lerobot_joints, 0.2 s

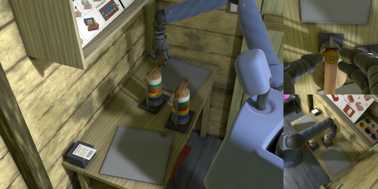R joints 136 25 -146 92 -56 39 -42, 846 -285 293, 0 0 -100, -98 -17 0, 30, tips 0 -27 177, 15 25 178, -15 26 178. Torso joints 638. Base. Camera -272 932 1432, 56 -52 -65, -71 -70 -5
{"j1.pos": 136.2, "j2.pos": 25.2, "j3.pos": -146.4, "j4.pos": 92.4, "j5.pos": -55.7, "j6.pos": 39.0, "j7.pos": -41.5, "grip.pos": 20, "thumb_x.pos": 0.0, "thumb_y.pos": -26.8, "thumb_z.pos": 176.8, "index_x.pos": 15.2, "index_y.pos": 25.4, "index_z.pos": 178.2, "middle_x.pos": -15.2, "middle_y.pos": 25.5, "middle_z.pos": 178.5, "t1.pos": 637.6, "forward.pos": 0.0, "left.pos": 0.0, "turn_left.pos": 0.0}

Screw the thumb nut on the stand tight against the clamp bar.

{"j1.pos": 136.4, "j2.pos": 25.1, "j3.pos": -146.4, "j4.pos": 92.7, "j5.pos": -55.7, "j6.pos": 38.8, "j7.pos": -64.7, "grip.pos": 20, "thumb_x.pos": 0.0, "thumb_y.pos": -26.9, "thumb_z.pos": 176.8, "index_x.pos": 15.2, "index_y.pos": 25.9, "index_z.pos": 178.1, "middle_x.pos": -15.2, "middle_y.pos": 26.5, "middle_z.pos": 178.4, "t1.pos": 636.6, "forward.pos": 0.0, "left.pos": 0.0, "turn_left.pos": 0.0}
